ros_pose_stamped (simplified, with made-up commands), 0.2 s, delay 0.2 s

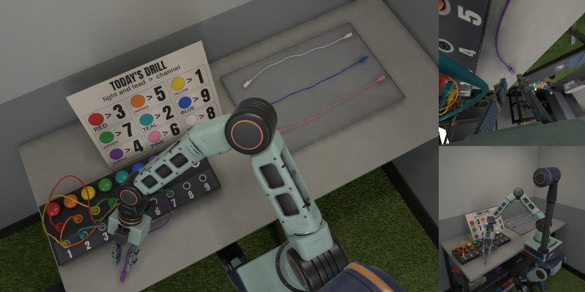R 265 438 77, -39 47 -79, -76 -64 -1, 29. Base. Camera 88 214 1178, 31 -15 -94, -45 -89 -1
pose: {position: {x: 0.2654, y: 0.4385, z: 0.0775}, orientation: {x: -0.860, y: 0.398, z: 0.289, w: 0.140}}
gripper: {position: 0.0290}
base: {forward: 0.0000, left: 0.0000, turn_left: 0.000}

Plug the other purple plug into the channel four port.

pose: {position: {x: 0.2517, y: 0.4569, z: 0.0416}, orientation: {x: -0.871, y: 0.372, z: 0.294, w: 0.130}}
gripper: {position: 0.0330}
